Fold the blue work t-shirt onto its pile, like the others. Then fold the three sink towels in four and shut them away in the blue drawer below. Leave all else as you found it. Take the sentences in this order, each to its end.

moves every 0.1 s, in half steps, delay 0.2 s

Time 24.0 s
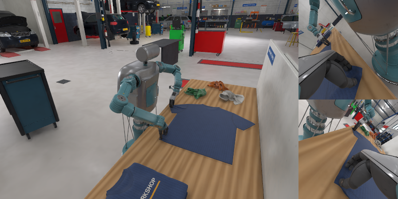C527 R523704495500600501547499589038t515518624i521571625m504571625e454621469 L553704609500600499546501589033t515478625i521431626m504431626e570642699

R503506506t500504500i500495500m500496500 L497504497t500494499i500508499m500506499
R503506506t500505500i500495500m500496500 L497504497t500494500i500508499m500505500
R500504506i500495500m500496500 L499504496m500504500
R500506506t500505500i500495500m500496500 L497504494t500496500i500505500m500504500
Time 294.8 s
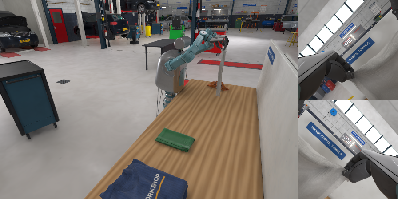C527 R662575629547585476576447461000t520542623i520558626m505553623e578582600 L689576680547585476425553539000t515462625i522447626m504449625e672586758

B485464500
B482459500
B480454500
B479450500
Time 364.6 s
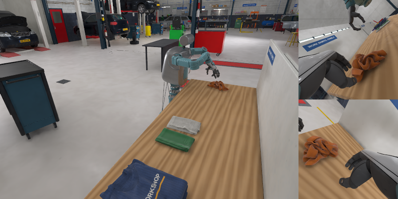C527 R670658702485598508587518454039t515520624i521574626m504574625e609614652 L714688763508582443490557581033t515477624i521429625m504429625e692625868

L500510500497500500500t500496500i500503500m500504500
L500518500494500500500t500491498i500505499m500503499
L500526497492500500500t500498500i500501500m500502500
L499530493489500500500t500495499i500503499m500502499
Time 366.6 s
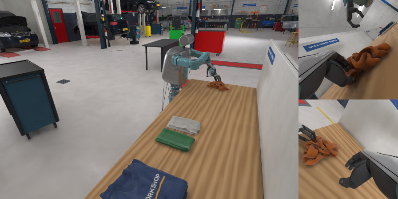C527 R670658702485598508587518454039t515520624i521574626m504574625e609614652 L715700746509571430490571570026t515473625i521433626m504432625e697641852

hold
L503500500
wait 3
Lt500493500i500506500m500505500
hold
Li500506500m500505500
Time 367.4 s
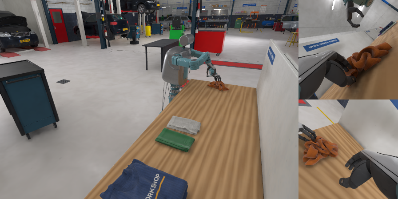C527 R670658702485598508587518454039t515520624i521574626m504574625e609614652 L716700746509571430490571570024t515473625i521434626m504433625e697641852

Lt500494500i500506500m500505500
Lt500495500i500506500m500505500
Lt500495500i500506500m500505500
Lt500495500i500507500m500505500
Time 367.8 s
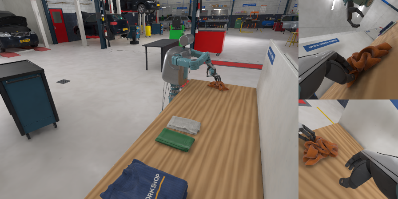C527 R670658702485598508587518454039t515520624i521574626m504574625e609614652 L716700746509571430490571570009t515465625i521442626m504440625e697641852

Lt500495500i500507500m500505500
Lt500494500i500507499m500505500
Lt500492499i500508498m500506500
Lt500495499i500505499m500506500
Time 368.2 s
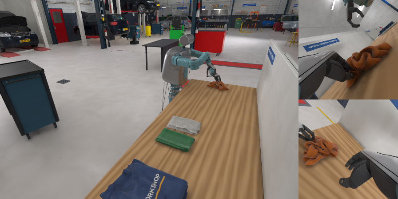C527 R670658702485598508587518454039t515520624i521574626m504574625e609614652 L716700746509571430490571570001t515462626i521447626m504445626e697641852

Lt500497499m500507499
Lt501488496i499508497m500505497
Lt503472489i498517493m501509494
Lt505459480i497524488m501513492
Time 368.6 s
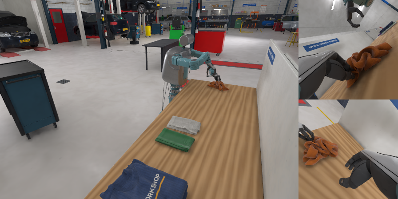C527 R670658702485598508587518454039t515520624i521574626m504574625e609614652 L716700746509571430490571570000t515463626i522450626m504448627e697641852

Lt506456477i497527486m501514492
L500498497
Lt506459477
hold
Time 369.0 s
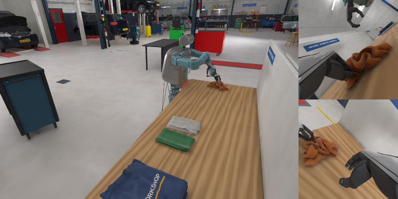C527 R670658702485598508587518454039t515520624i521574626m504574625e609614652 L716700746509571430490570570000t515459625i521452625m507450625e697641852

hold
L500498497
hold
hold
hold
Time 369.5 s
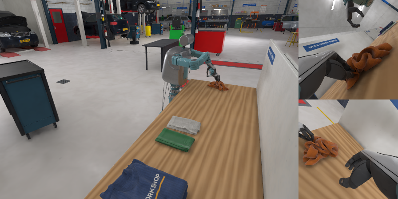C527 R670658702485598508587518454039t515520624i521574626m504574625e609614652 L716700745509571430490571570000t516459625i521452625m508450625e697641852

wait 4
Le496508504
Le490518510
Le487522512
Le487522510
Rt500496500i500504500m500504500 L500496500e488518511
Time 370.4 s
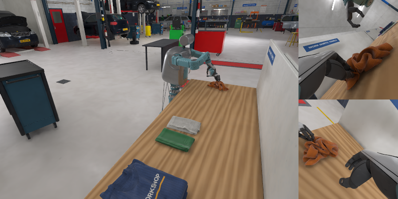C527 R670658702485598508587518454039t515520624i521574626m504574625e609614652 L716700745509571430490571570000t516459625i521452625m508450625e696644853

R503498497500496497500t500495500i500505500m500505500 L500480497501498499500e490510515
R504494496497492494500t500495500 L502460493503496500500
R504490493497488491500 L502436490506494500500
R506488492497484489500 L500420489506492500500
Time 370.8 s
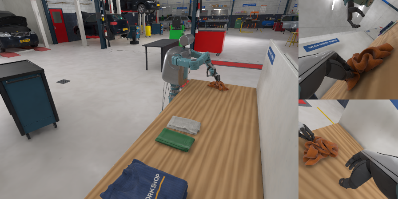C527 R670657701486599508588516456047t515516624i521578626m504578625e609614652 L716697745510571431490570571000t516459625i521452625m508450625e693646856

R507488490497484489500 L499418487506492500500
R507488490497484489500 L499420487504490501500e470546509
R507488490497484489500 L500418489504488501500e473550498
R506488492497484489500 L504414490503486500500
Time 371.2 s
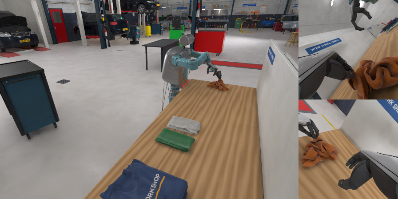C527 R672655700493600504594508466050t515514624i521579625m504579625e604615650 L716681742513574434486567573000t516459625i521452625m508450625e689650860

R507488493497484489500 L504414490503484500500
R509486492496484487500 L504414490501484501500
R507486493496484487500 L502416487501484501500
R506486494497484489500 L502414487503486500500
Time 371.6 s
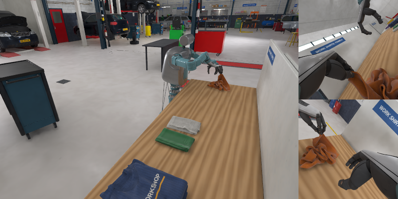C527 R674652698501600502597500477050t515514624i521579625m504579625e600615648 L716663740519576438478565573000t516459625i521452625m508450625e688656857

R507486493497484489500 L502414487503486500500
R507486493497484489500 L500416489503484500500
R506486494497484489500 L499416490504484501500
R506486494499484487500 L500416492504486501500
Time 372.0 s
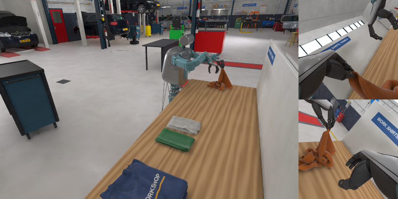C527 R675649696509600500599491489050t515514624i521579625m504579625e595616646 L717645738525577442470563571000t516459625i521452625m508450625e693653848

R507486496502484487500 L500416492501488501500
R507486496503482489500 L500416492499488499500
R507486493503484489500 L500416492499488499500
R506486494503484489500 L499416493499488499500
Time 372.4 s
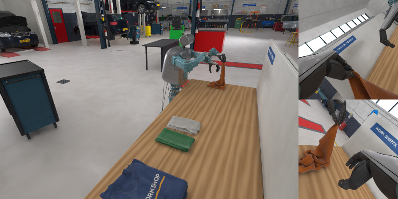C527 R677646695518598501598482501050t515514624i521579625m504579625e591617645 L717627736530579446462562569000t516459625i521451625m508450625e700645838

R506486494503484489500 L499416493500488500500
R506484494502484487500 L500416494500488500500
R507484496503484486500 L500416494499488499500
R507484496504484487500 L500416494499488499500
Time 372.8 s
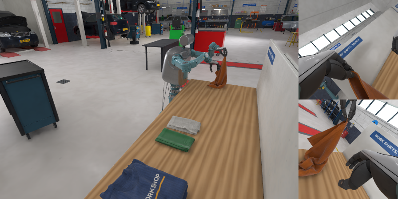C527 R679643694526596506596474512050t515514624i521579625m504579625e586618644 L717609735535578448457562565000t516459625i521451625m508450625e704634828

R507486496503484489500 L499416493499488499500e506430463
R506484497503484489500 L499416493499488499500
R506484497503484489500 L500416494499488499500
R506484497502484487500 L500416494499488499500
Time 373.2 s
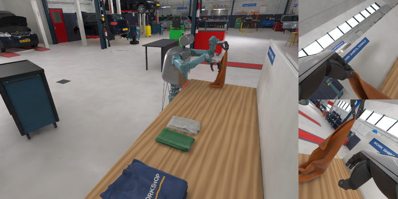C527 R681639694534594511591465523050t515514624i521579625m504579625e583619644 L717592734540578451452563561000t516459625i521451625m508450625e705619820

R507484496502484487500 L499416496499488499500e489424477
R506484497503484489500 L499418496499488499500e485420481
R504484499504484490500e494496500 L500422497499490499500
R504488499503486492500 L500432497499490499500
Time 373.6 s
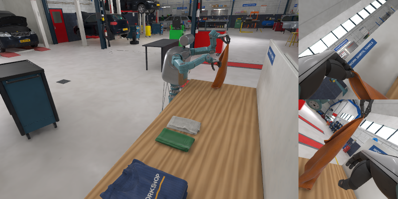C527 R682636693540590517584456533050t515514624i521579625m504579625e581620644 L717574733544577454447564556000t516459625i521451625m508450625e703604814

R506488497502490490500 L499446499499492499500
R503494500502494493500 L499464499
L500482500500498500500
L500494500
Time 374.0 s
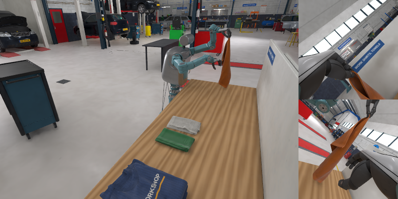C527 R683633693544587522577450539050t515514624i521579625m504579625e580620643 L717560732547577456444564552000t516459625i521451625m508450625e700594810

hold
hold
hold
hold
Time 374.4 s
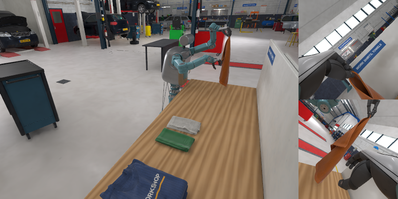C527 R683633693545586523577450540050t515514624i521579625m504579625e580620643 L717559732548577457444564552000t516459625i521451625m508450625e699593810

hold
hold
hold
hold
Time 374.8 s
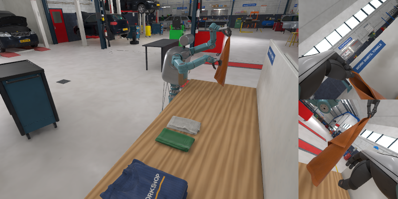C527 R683633693545586523577450540050t515514624i521579625m504579625e580620643 L717559732548577457444564552000t516459625i521451625m508450625e699593810

hold
hold
hold
hold
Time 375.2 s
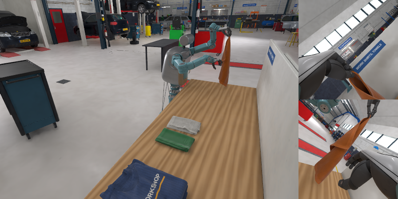C527 R683633693545586523577450539050t515514624i521579625m504579625e580620643 L717559732548577457444564552000t516459625i521451625m508450625e699593810

hold
hold
hold
hold
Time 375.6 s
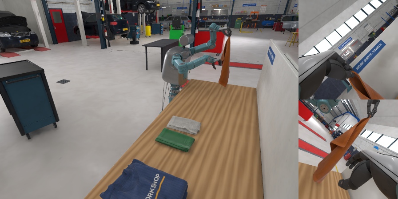C527 R683633693545586523577450540050t515514624i521579625m504579625e580620643 L717559732548577457444564552000t516459625i521451625m508450625e699593810

hold
hold
hold
hold
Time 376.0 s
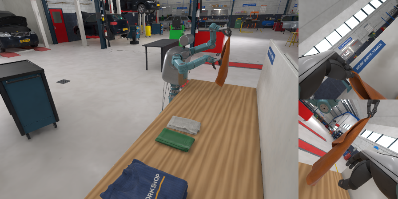C527 R683633693545586523577450540050t515514624i521579625m504579625e580620643 L717559732548577457444564552000t516459625i521451625m508450625e699593810

hold
hold
hold
hold
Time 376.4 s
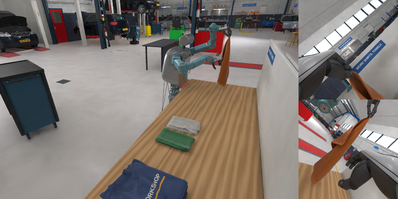C527 R683633693545586523577450539050t515514624i521579625m504579625e580620643 L717559732548577457444564552000t516459625i521451625m508450625e699593810

hold
hold
hold
hold
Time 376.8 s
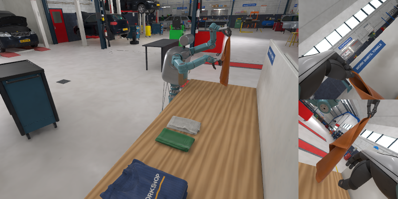C527 R683633693545586523577450539050t515514624i521579625m504579625e580620643 L717559732548577457444564552000t516459625i521451625m508450625e699593810

hold
hold
hold
hold
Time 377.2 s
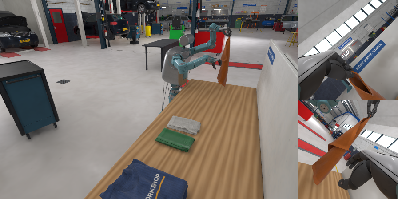C527 R683633693545586523577450539050t515514624i521579625m504579625e580620643 L717559732548577457444564552000t516459625i521451625m508450625e699593810

hold
hold
hold
hold
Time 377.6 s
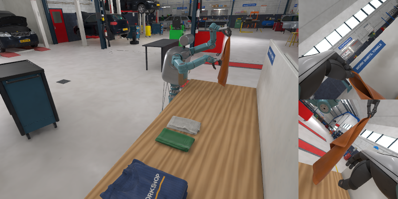C527 R683633693545586523577450539050t515514624i521579625m504579625e580620643 L717559732548577457444564552000t516459625i521451625m508450625e699593810

hold
hold
hold
hold
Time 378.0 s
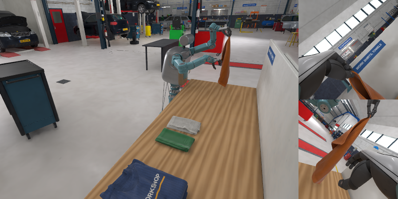C527 R683633693545586523577450539050t515514624i521579625m504579625e580620643 L717559732548577457444564552000t516459625i521451625m508450625e699593810

hold
hold
hold
hold
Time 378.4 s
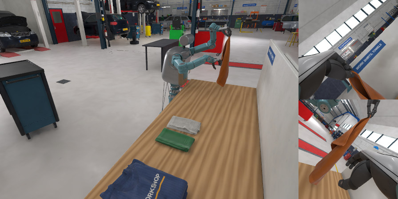C527 R683633693545586523577450539050t515514624i521579625m504579625e580620643 L717559732548577457444564552000t516459625i521451625m508450625e699593810

hold
hold
hold
hold
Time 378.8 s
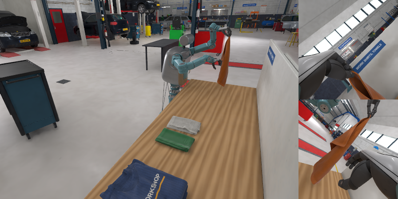C527 R683633693545586523577450539050t515514624i521579625m504579625e580620643 L717559732548577457444564552000t516459625i521451625m508450625e699593810

hold
hold
hold
hold
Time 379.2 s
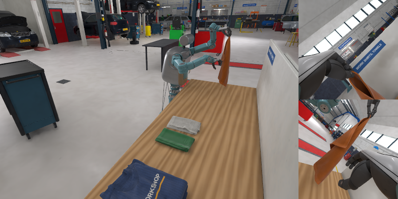C527 R683633693545586523577450539050t515514624i521579625m504579625e580620643 L717559732548577457444564552000t516459625i521451625m508450625e699593810

hold
hold
hold
hold
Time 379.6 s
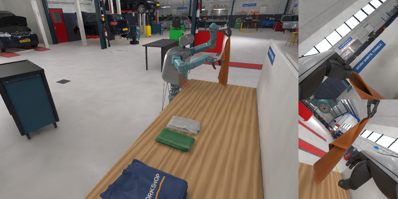C527 R683633693545586523577450539050t515514624i521579625m504579625e580620643 L717559732548577457444564552000t516459625i521451625m508450625e699593810

hold
hold
hold
hold
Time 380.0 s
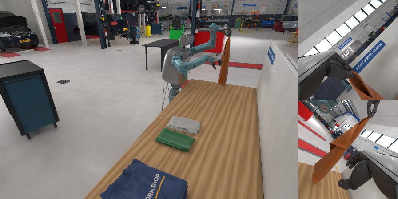C527 R683633693545586523577450539050t515514624i521579625m504579625e580620643 L717559732548577457444564552000t516459625i521451625m508450625e699593810

R506496500504498504500t500506500i500495500m500495500
R510492502510498510500
R517488503515498513500t500506500i500495500m500495500
R520484503519498517500t500505500m500499500
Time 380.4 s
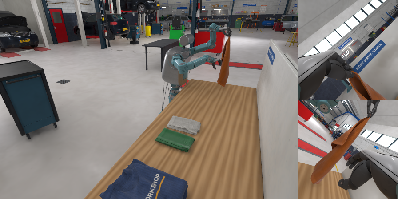C527 R684632693543587525578451539045t515517624i521577626m504577625e582620644 L717559732548577457444564552000t516459625i521451625m508450625e699593810

R521484505521498519500t501514497i500491498m500495498
R521484505521498519500t500502500i500498500m500499500
R521486505521498519500t500498500m500499500
R520486503521500519500i500504501
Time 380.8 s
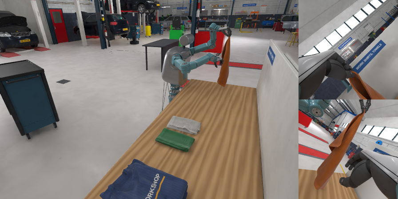C527 R688629695531587538583456534029t516527623i521570625m504572625e590620645 L717559732548577457444564552000t516459625i521451625m508450625e699593810

R520486503521500519500i500502500
R518488505522498517500
R520488506522498517500
R520490506522500520500
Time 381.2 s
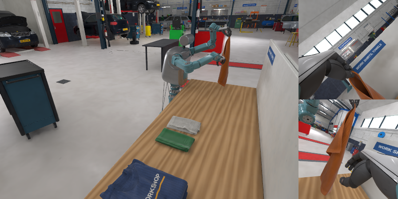C527 R691626696519583552588463528035t515522624i521572625m504572625e597620647 L717559732548577457444564552000t516459625i521451625m508450625e699593810

R518490505522500517500
R517490506524502516500
R515492505524504516500
R515492505524504516500e515498507
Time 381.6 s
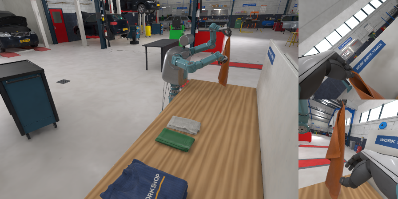C527 R695623698508575565593470523036t515522624i521572625m504572625e603620649 L717559732548577457444564552000t516459625i521451625m508450625e699593810

R515492507524504513500
R515492507524504513500
R514494506524504516500
R514492506524504516500
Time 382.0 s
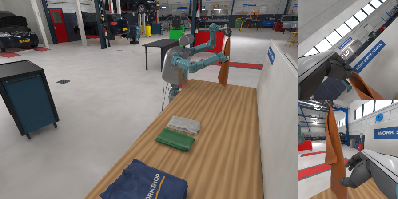C527 R698621700502563578596477516036t515522624i521572625m504572625e607621651 L717559732548577457444564552000t516459625i521451625m508450625e699593810

R514494509524504516500
R514494509525504515500
R513494507525502515500
R511494506522504515500
